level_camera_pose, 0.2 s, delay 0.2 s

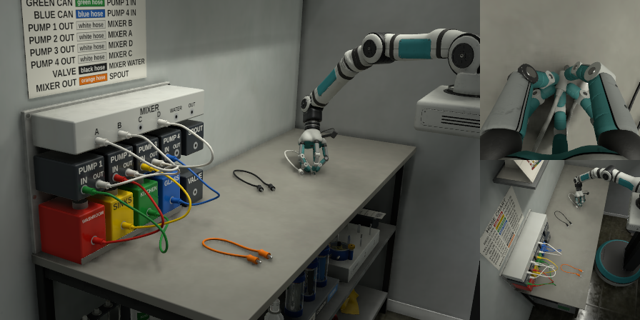R 288 626 1982, -1 85 -53, -99 5 10, 16, tips 0 -16 144, 22 -7 146, 9 13 144, -9 13 143, -13 -6 142. Base. Camera 641, 1 29 96, 100 -3 0
R572656746499585447401505510016t500500500i500500500m500500500r500500500l500500500 B500500500

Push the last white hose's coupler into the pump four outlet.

R572649745499584446401505510001t500504498i485505493m494492495r505493496l508503496
